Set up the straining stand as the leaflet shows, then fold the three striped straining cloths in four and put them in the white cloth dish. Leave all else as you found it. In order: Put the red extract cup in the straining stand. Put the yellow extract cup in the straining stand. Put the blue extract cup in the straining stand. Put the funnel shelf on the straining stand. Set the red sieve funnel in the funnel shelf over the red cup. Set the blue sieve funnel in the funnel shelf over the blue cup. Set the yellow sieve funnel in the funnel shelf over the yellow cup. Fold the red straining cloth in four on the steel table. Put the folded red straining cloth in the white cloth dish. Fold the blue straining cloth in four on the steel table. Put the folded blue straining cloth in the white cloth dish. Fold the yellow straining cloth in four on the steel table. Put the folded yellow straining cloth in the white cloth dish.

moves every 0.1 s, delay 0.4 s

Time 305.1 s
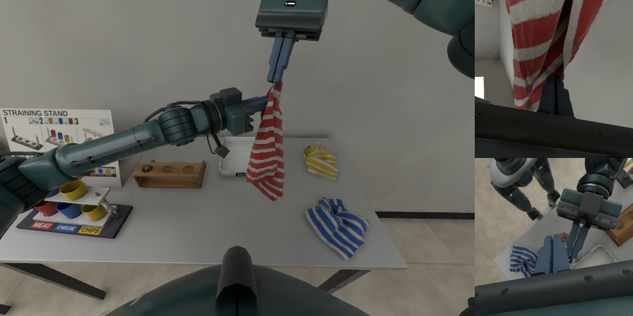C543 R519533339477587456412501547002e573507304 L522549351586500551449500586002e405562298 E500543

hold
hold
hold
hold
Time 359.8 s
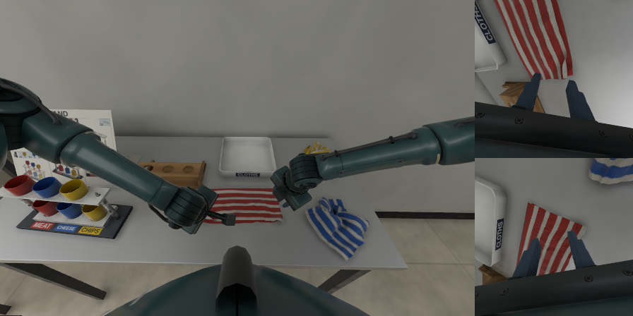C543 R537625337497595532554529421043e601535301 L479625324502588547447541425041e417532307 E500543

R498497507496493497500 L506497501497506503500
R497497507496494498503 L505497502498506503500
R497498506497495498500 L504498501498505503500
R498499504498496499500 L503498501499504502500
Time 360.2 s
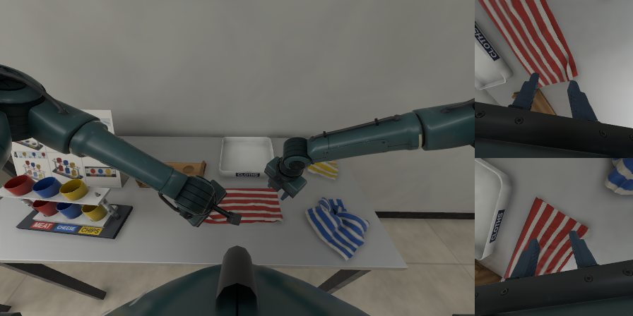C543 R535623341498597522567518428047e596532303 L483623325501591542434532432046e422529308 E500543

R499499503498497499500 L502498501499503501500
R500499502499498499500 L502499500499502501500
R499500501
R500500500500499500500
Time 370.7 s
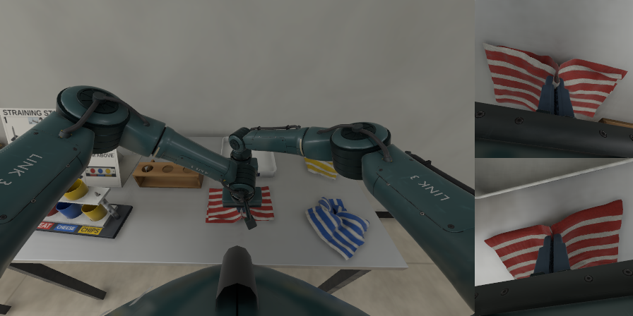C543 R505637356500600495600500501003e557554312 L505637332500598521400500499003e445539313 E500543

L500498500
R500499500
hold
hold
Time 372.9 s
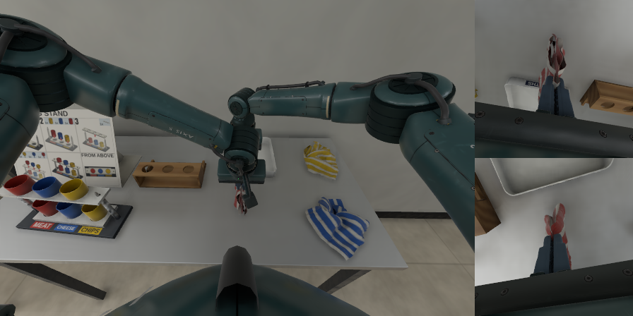C543 R506606357500600502600500495003e564534313 L504606333501595532400499505003e439518309 E500543

R508496507505514503500e509491497 L496496510506514504500
R508496507505513504500e510492497 L496496511506513504500
R507496507506512504500 L497496512506513504500
R508497507506513505500 L498496512507513504500
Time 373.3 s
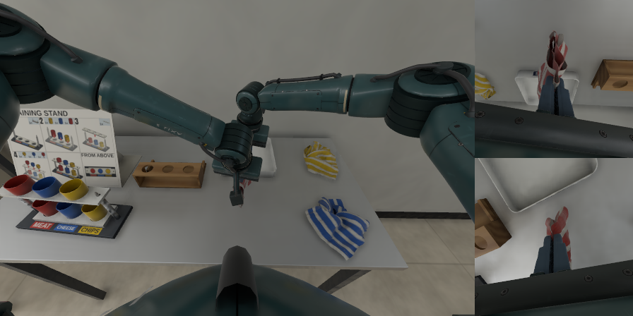C543 R509602360497599511597506475003e570530312 L503602337505591541403494525003e436515308 E500543

R508497508506513505500 L498497513507513504500
R508497508506512505500 L498497514507512505500
R508497508506512506500 L498497515507512505500
R509497508507512506500 L499497515508512506500e503495499
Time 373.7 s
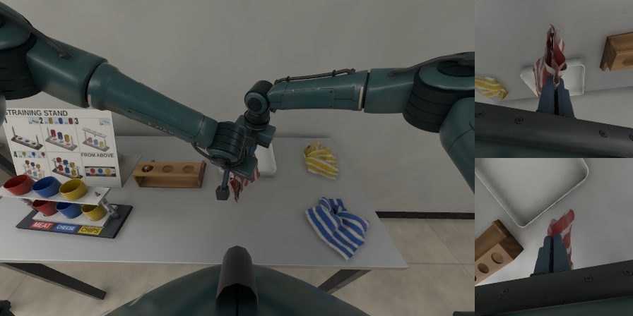C543 R513600363494598521589515457003e575527310 L501600342509587548411485544003e434513307 E500543

R509497509507511506500 L500497516508512506500e505495499
R509497509507511507500 L501497517508511506500e503498500
R509498509508511507500 L501497518508511506500e499506502
R509498510508511508500 L501497519508511507500e497510503
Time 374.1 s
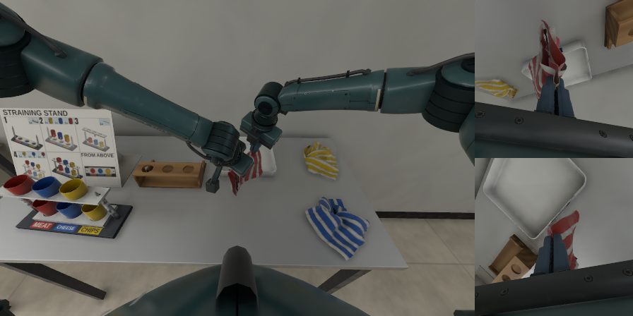C543 R516599367490595531577527443003e581526309 L501599348513583555423474557003e433512306 E500543

R509498511508510508500 L502497520508510507500e499508503
R509498512508510508500 L502498522508510508500e499508503
R509498512508510508500 L502498523508510508500e499511504
R508498514508509509500 L502498524508510508500e502508503
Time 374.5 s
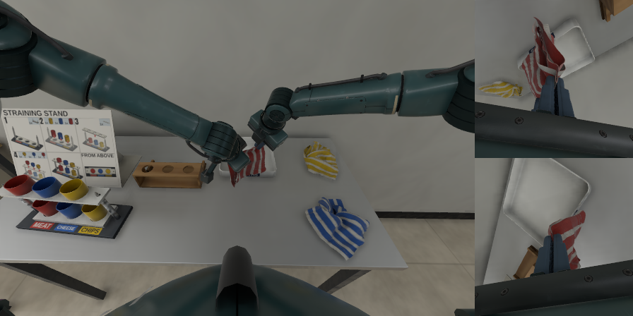C543 R520598371487589544563542435003e586525307 L501598356515577562437459566003e434512306 E500543

R507498515509508509500 L501498526508509508500
R507499518509509509500 L501499529509508508500
R505500521509509509500e502512501 L501499532509508508500
R503501525509508508500e498514503 L500501534508508508500
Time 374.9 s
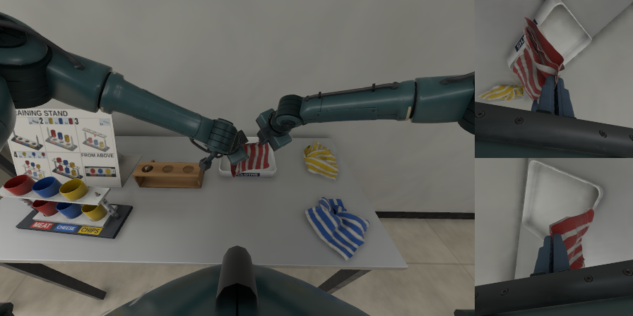C543 R524597376483581557547557433003e591527305 L502597366517571569454444569003e433516308 E500543

R502503527508506507500e494516505 L499502536508506507500
R501505527507505506500 L499505535507505506500
R501506526506504505500 L499506532506504505500
R500506524505503504500 L499507529505503504500
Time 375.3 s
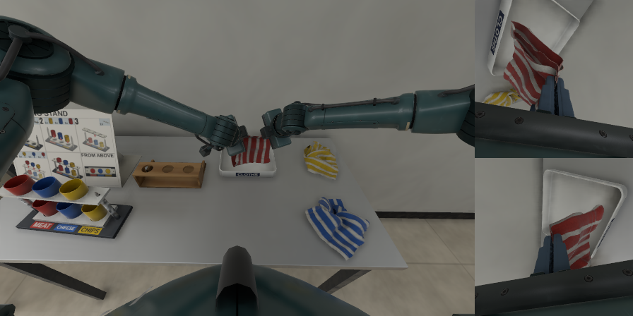C543 R527596385481570569529571436003e594531304 L503597380518564575471431566003e437519309 E500543

R500507523504503503500 L499506527504502503500
R500507521504503503500 L499506525504501503500
R500506520504502503500 L499507523503501503500
R501506518503501502500 L499506520502501502500
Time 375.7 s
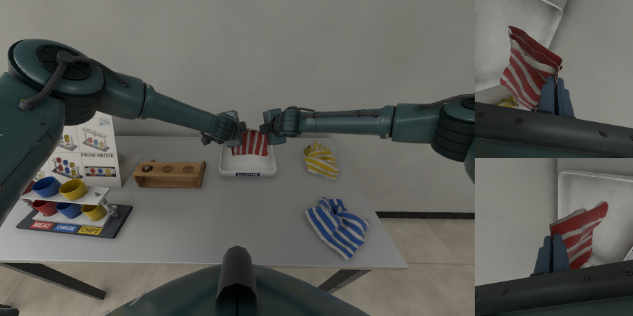C543 R527598396480561577518580442003e591538306 L503599394519558579482423561003e443524311 E500543

R500505516502501502500 L499505518502501502500
R500504513502501501500 L499505515502501501500
R500504512502501501500 L499505514502500501500
R501503510 L499503511502500501500
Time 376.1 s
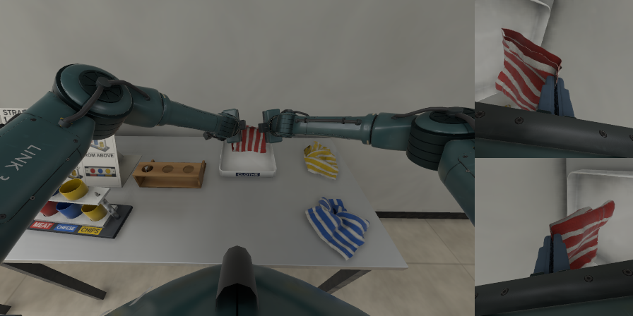C543 R527601406480555581513583446003e586545308 L502602405519555582488419557003e449532312 E500543

R501502508501501501500 L499502509
R500502506 L499501507e501510500
R501502505 L499502505501500501500
L499501503
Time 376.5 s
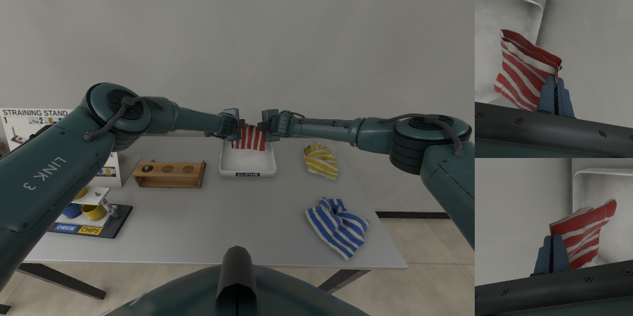C543 R527604412480553583510585448003e581549310 L502604412519553583490417555003e454538312 E500543

hold
hold
hold
hold
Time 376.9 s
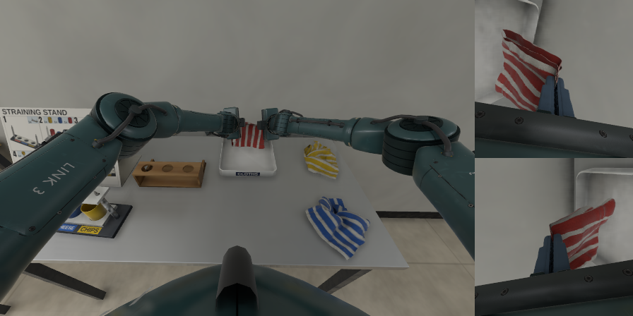C543 R527604414480552583509585449003e578549310 L502604414519552583491416554003e456541312 E500543

hold
hold
hold
hold
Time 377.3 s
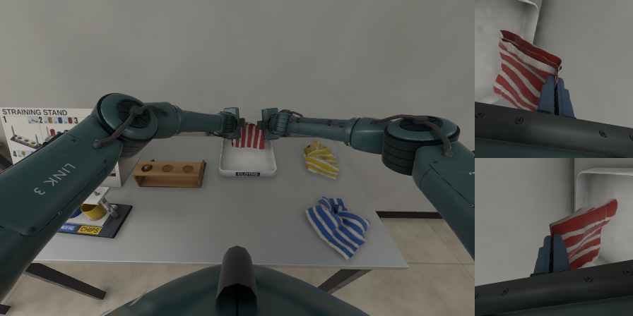C543 R527604414480552583509585449003e578549310 L502604414519552583491416554003e456542312 E500543

hold
hold
R500501501501500499500 L499501502500499499500
R500502503502499498500 L499502504500498497500
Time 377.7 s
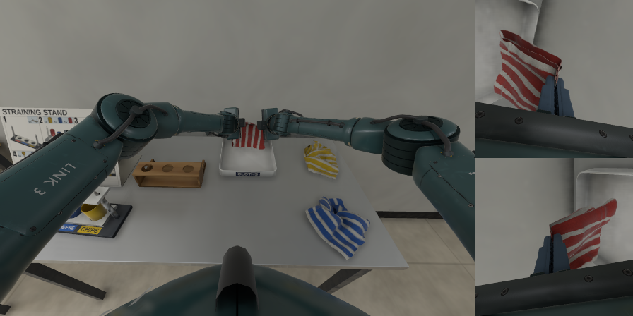C543 R527604414480552583509585449003e578549310 L502604414519552583491416554003e456542312 E500543

R501504506502499498500 L499503506501497495500
R501505507503499497500 L499504507501496493500
R500506508504498496500 L499506509501495492500
R500508509504497495500 L499507510501493490500e508526495
R501511508504497495500 L499510508500493490500
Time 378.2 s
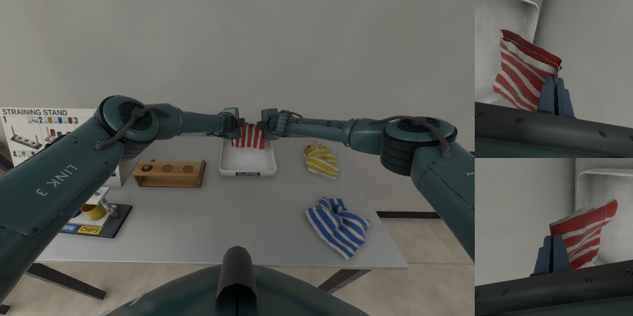C543 R527604415480551584511586450003e578550310 L502605415519552584489417554003e456543312 E500543

R501512504503498495500 L498513505500494491500
R502513496500499497500 L499513497499496494500
R501512488497500499500 L498512489497498498500
R501511482496501501500 L498509484496500501500
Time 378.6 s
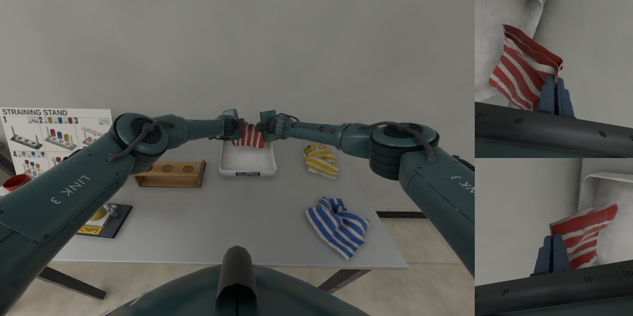C543 R527607418480548585517588455003e573554311 L503607418519548585475418552003e459552311 E500543

R501509481496501502500 L498507482497501503500
R502509481495502503500e515497497 L498507481498503505500
R502509481495503504500e514498497 L498508481499504508500
R501509480495504505500e514501496 L498509482499505509500
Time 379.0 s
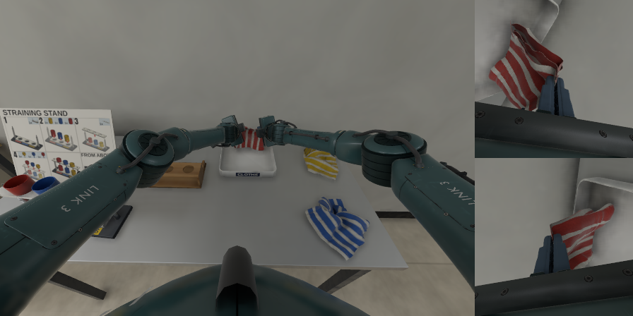C543 R527613417480548585522587456003e573557310 L503614417519549585465422552003e459556310 E500543

R501511481495504505500 L499510482498506510500
R501512482495503504500 L499511483497506509500
R501513482494502504500 L499513483497505508500
R501514483495502503500 L499514483497504506500
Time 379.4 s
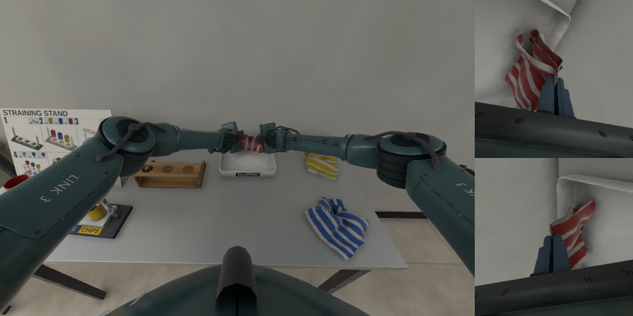C543 R527617409480553582516585449003e580557309 L503617409519553583473422556003e452551312 E500543

R501514484495502502500 L499514484497503504500
R500514485495502501500 L499514486497502503500
R500515486496501501500 L499515486497501502500
R501517487496501501500 L500516487496501502500
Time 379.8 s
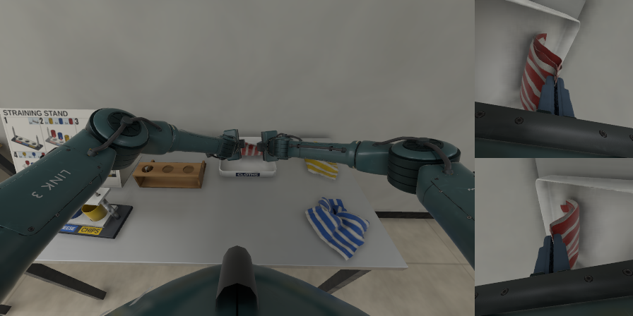C543 R527622401480558579508581442003e584559307 L502622401519559579489422561003e450548312 E500543

R500516489496501502500 L500516489497501502500
R501515491497502502500 L500515491497501502500
R500513493497502501500 L499514492497501502500
R500511495497501501500 L499511495498501501500
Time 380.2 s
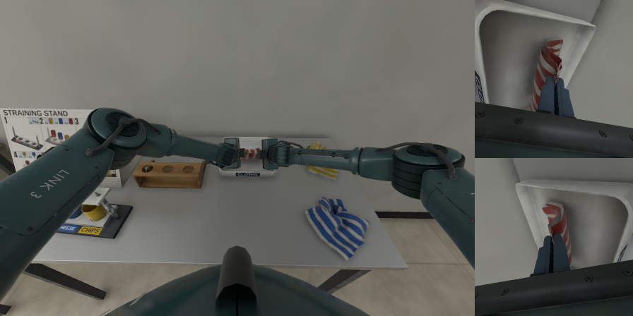C543 R527628394481563575505577437003e586561306 L502629394519563575495424565003e449548312 E500543

R500509496 L500510496499501501500
R501507497499500500500 L500507497
R501505498499501500500 L500505498499500500500
L499503499499500500500
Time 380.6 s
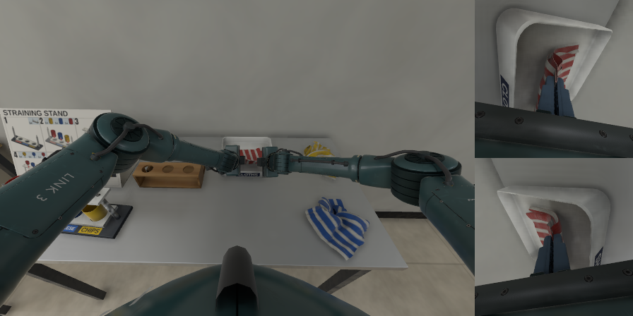C543 R527635390481566572502574433003e587564304 L502635390518567572498427568003e449550312 E500543

hold
hold
R500500500500500500516 L500499500500500500515
hold
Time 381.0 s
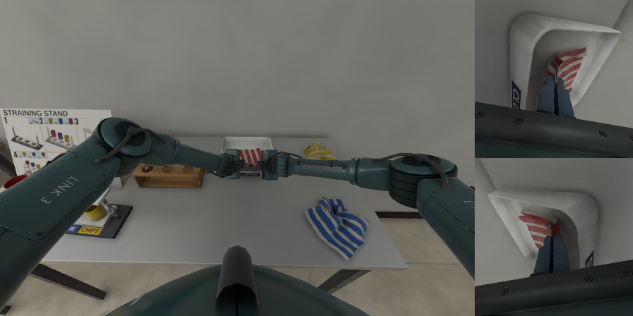C543 R527638389480568571501572431003e586566304 L502639389519568571499428569003e450552312 E500543

hold
hold
R500499499
R500498498 L500498498
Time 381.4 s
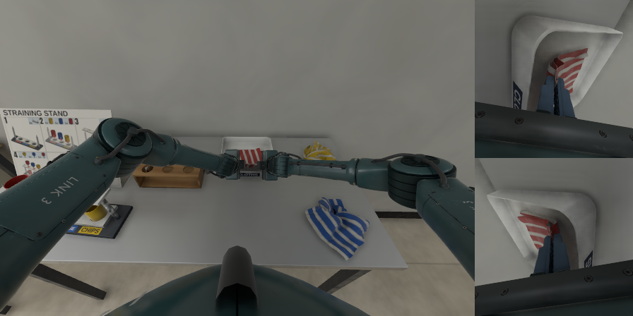C543 R527639389481568571501572431005e586566304 L502639389519568571499428570008e450552312 E500543

R500496496 L500496496
R500493494e506493500 L499494494500500500503
R502490492 L499492491
R502488489 L498488489
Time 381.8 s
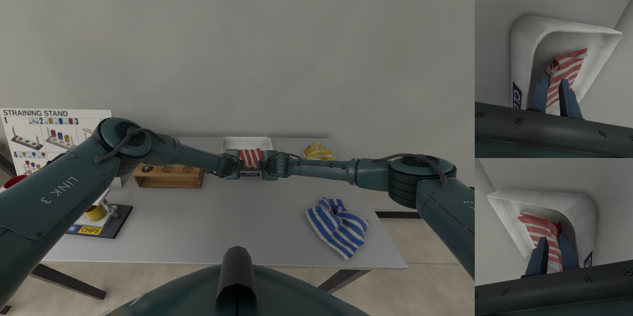C543 R527639388481568571501572431019e586566304 L502639389519568571499428570018e450552312 E500543

R502486488 L497485488
R504483488498501500500 L496482488498498499500
R507481488496502500500 L494481487495495497500
R508481489494503501500 L493481488493492495500
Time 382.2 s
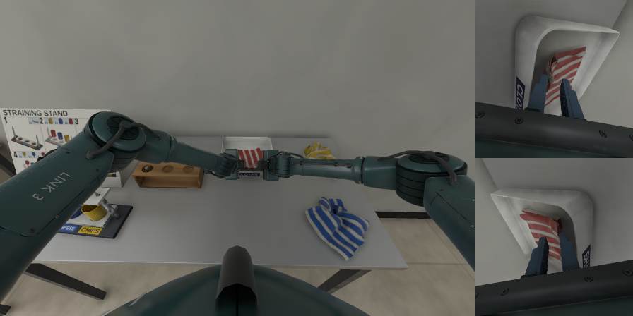C543 R528636386481568571501572431019e589563304 L502636386519568571499428570021e447549312 E500543

R508482490493504501500 L492482490492490494500
R508483490492505501500 L492483491491489493500
R508484491492505501500 L492484491491488493500
R509484492493506501500 L491484491491488494500
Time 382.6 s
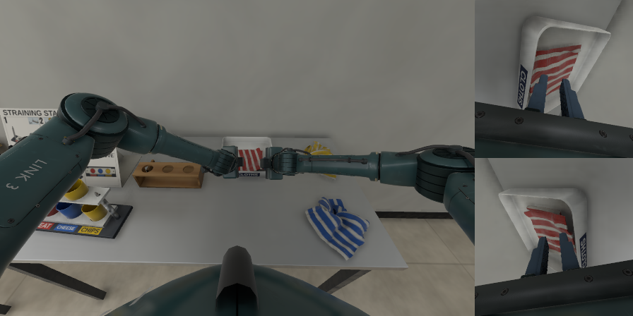C543 R530628380482570569499570429019e595558302 L500628380518570569495431572021e442540313 E500543

R509485491493507501500 L491485492492489495500
R509487491493507502500e507486497 L491487492493488495500
R509488493494507502500 L491489492493488495500
R508490494495507502500 L492489493494489495500
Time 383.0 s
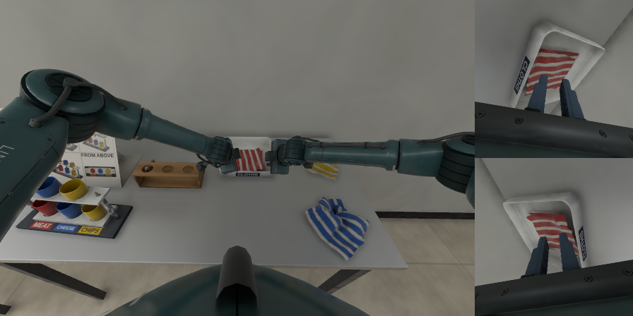C543 R533620376485577562493562422019e599551301 L497621376514577562476442578021e438532312 E500543

R508491494495507502500 L492491494495490496500
R507492495495506501500 L493493495495491497500
R505493495496505501500 L494493496496492497500
R505494496497505501500 L495494496497493498500
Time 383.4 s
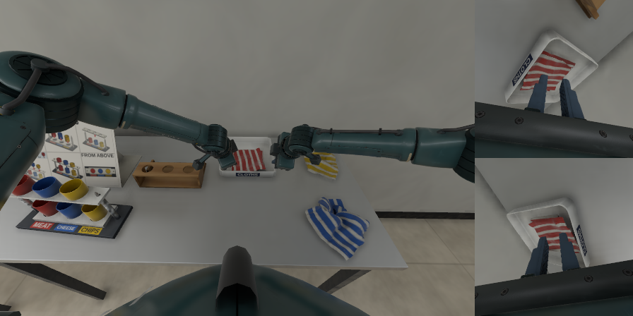C543 R537614372489582556483554417019e602546300 L493615372510583555457453578021e433527311 E500543

R505495497497505501500 L495495496497494498500
R504496497498504501500 L497496497497495498500
R503497498498503501500 L497497498498495499500
R503497499499502500500 L498497499499496499500
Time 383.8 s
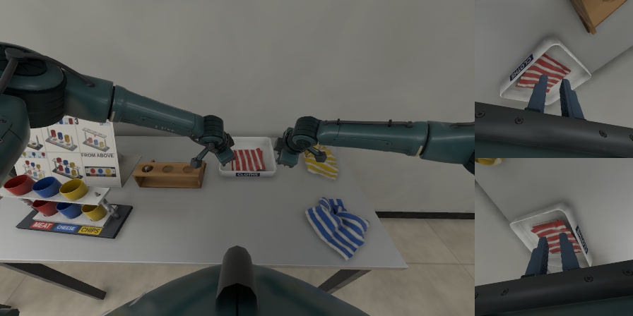C543 R540611370492586551474547416019e604544299 L489611370507586551444462574021e430524310 E500543

R502498499499502500500 L499498499499498499500
L499499499
hold
hold
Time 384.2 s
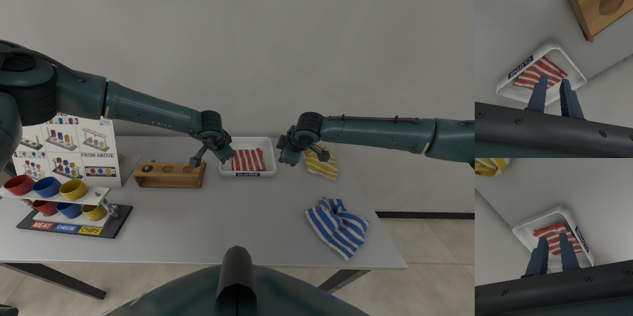C543 R542609368494588548468544416019e604543299 L488609368505588548437466570021e429523309 E500543

hold
B500498500
B500494500
B500489500
B500485500
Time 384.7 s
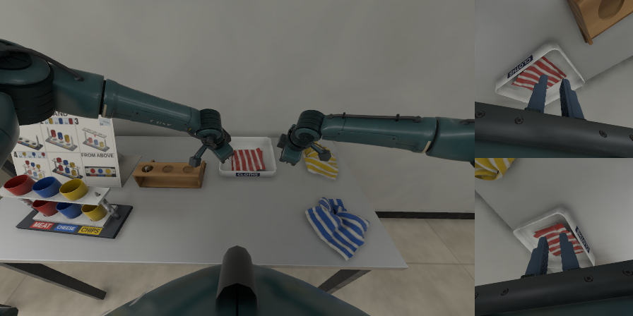C543 R543608368495588547466543416019e604542299 L487609368505588547435467569021e428523309 E500543

R501500500 B500481500
B500477500
B500473500
B500471501
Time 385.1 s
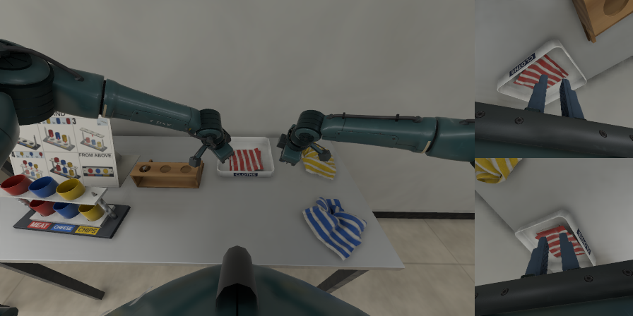C543 R543608368495588547466543416019e604542299 L487609368505588547435467569021e428523309 E500543

B501468501
B501466500
B500464500
B500464500
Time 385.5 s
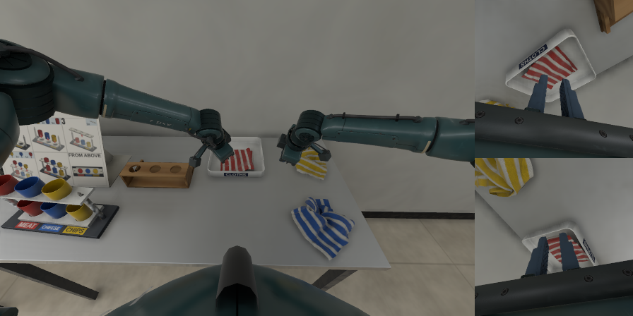C543 R543608368495588547466543416019e603542299 L487609368505588547435467569021e427523309 E500543

B500464500
B500463500
B500464501
B500465500
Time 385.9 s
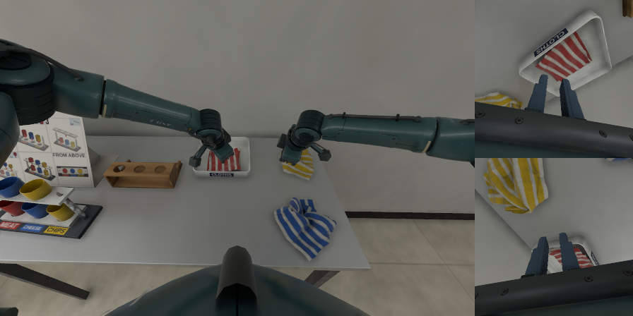C543 R543608368495588547466543416019e602542299 L487609368505588547435467569021e426523309 E500543

B500467500
B500469500
B500472500
B500475500
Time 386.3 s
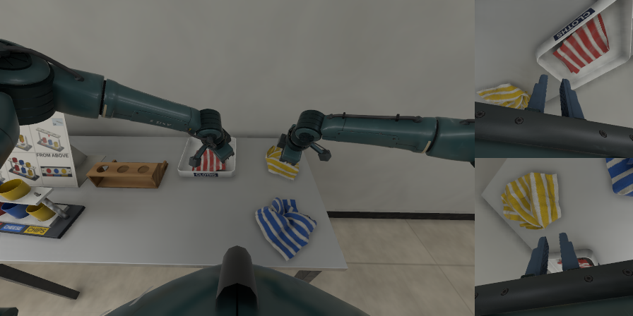C543 R542608368494588547466543416019e602542299 L487609368505588547435467569021e426523309 E500543

B500479501
B500483501
B500487500
B500490500
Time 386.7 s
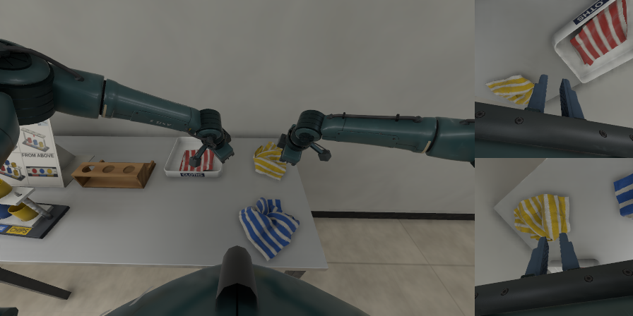C543 R542608368495588547466543416019e603542299 L487609368505588547435467569021e427523309 E500543

hold
hold
hold
hold
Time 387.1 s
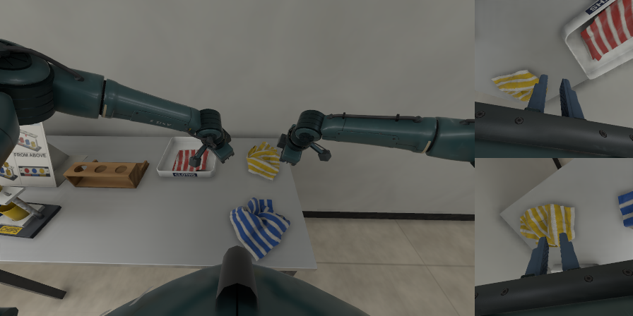C543 R543608368495588547466543416019e604542299 L487609368505588547435467569021e428523309 E500543

hold
hold
hold
hold
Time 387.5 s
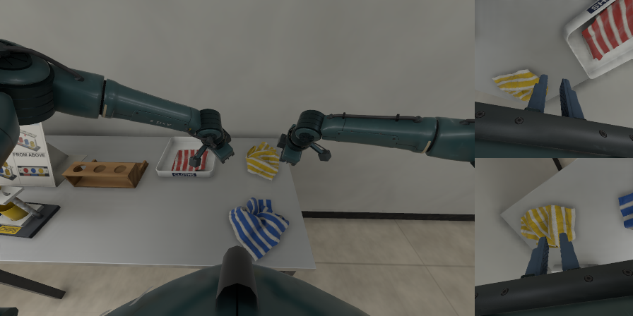C543 R543608368495588547466543416019e605542299 L487609368505588547435467569021e429523309 E500543

R501500498499502500503 L501500500500499500500
R501500495499503501500 L501500499499497499500
R502500492499505502500 L502501498498495498500
R503501489498507502500 L503501498498494498500
R503502486496509503500 L504501498497492498500
R504502483496511504500 L505501498497490497503
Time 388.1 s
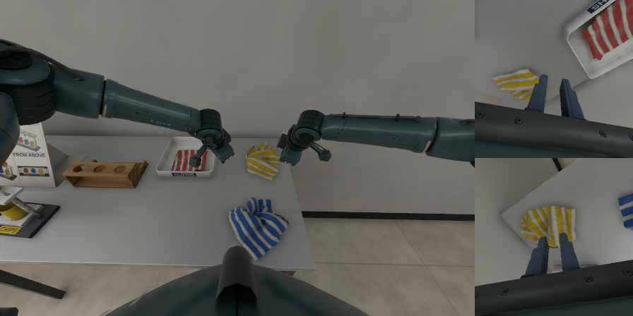C543 R543608368495588547465542416019e605542299 L487609368505588547435467568021e429523309 E500543

R505502480496513504500 L505502497496488496500
R506502478495515504503 L506502496495487495500
R505502477494516505500 L506502496496487496500
R505502476494516505500 L507502496496486496500
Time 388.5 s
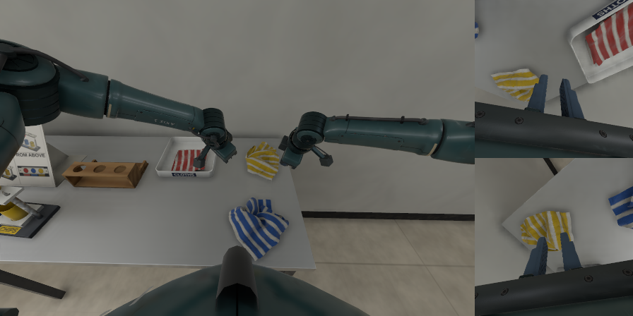C543 R544609363497590544455538419022e606543297 L489609367503590544428471563021e430524309 E500543

R506502475494516505500 L507501496495486495500
R505502476494516505500e508499493 L506501496495486495503
R505502476495516505500e507499493 L506502495495486495500
R505502476495516505504e508499492 L507502495495486495500
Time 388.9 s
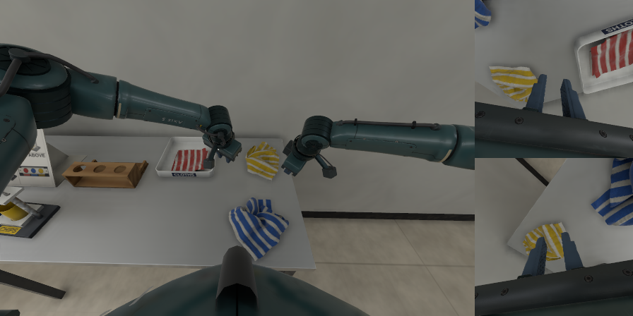C543 R546609353499593538436529429025e610543295 L491610366501592539415480549024e433525310 E500543

R503503475494516505500e508502492 L508502495496486496500
R500504476494517504500 L509503495496485496503
R496505476495517504500 L511505493495485496500
R492506477496517503503 L512506491496485497500
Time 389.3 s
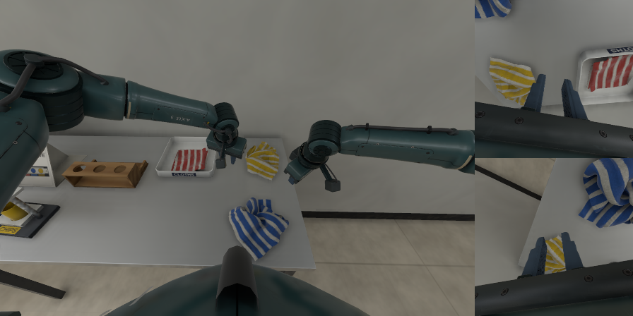C543 R548610343500595530418518445025e614544291 L494610364500595532405490530027e436527311 E500543

R490507477496517502500 L513506490496485498500
R489507477496517502500 L513506491496485497503
R489507477496517503500 L514506491496485497500
R489506477496517503500 L514505490496485497500
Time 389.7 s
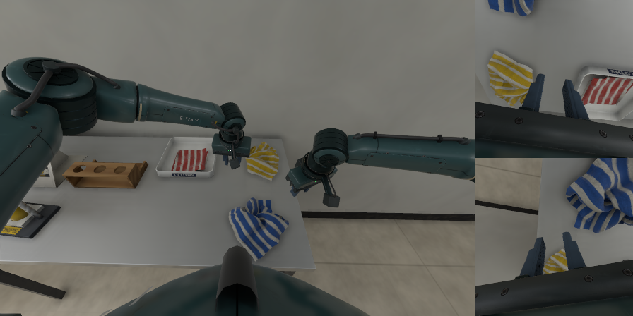C543 R548612332500597522406508467029e616546289 L498612361499597525400497508030e439530312 E500543

R490506477496517503500e495504504 L514505490496485497500
R489507477497517503504 L513506490496485497503
R489507477497517503500 L513506490496485497500
R489507477496517503500 L513506491496485497500
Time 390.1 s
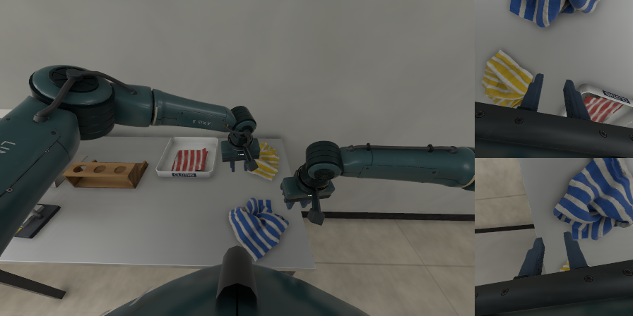C543 R544615321502599516400503492032e614549290 L504615357498598519401501485033e445532312 E500543

R487509480496518502500 L514508490496485498500
R484511484496518502500 L513510489496485498500
R481513488497517502500 L513512488497485498500
R478515491498517501500 L513514489497485499500
